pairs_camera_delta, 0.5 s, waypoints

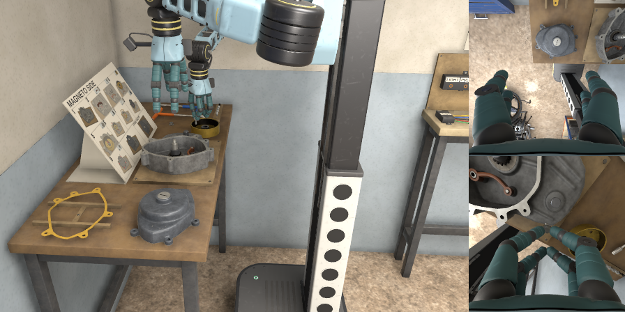R -116 -144 1427, 0 88 47, -49 -41 77, 6, tips 19 -10 131, 19 11 131, -19 6 130, -19 -6 130. L -137 -132 901, 0 88 47, 6 -47 88, 112, tips 19 66 131, 19 -66 131, -19 -66 131, -19 66 131. Base. Camera 1520, 0 -88 -47

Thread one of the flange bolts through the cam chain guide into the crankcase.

R: position x=-17 y=+47 z=-84 rotation rx=+0.1 ry=-44.2 rz=-23.8 grip=-6 thumb thumb_x=+0 thumb_y=+5 thumb_z=-2 index index_x=+0 index_y=-8 index_z=-3 middle middle_x=+0 middle_y=-7 middle_z=-3 ring ring_x=+0 ring_y=+6 ring_z=-2 | L: position x=+0 y=+0 z=+0 rotation rx=+0.0 ry=+0.0 rz=+0.0
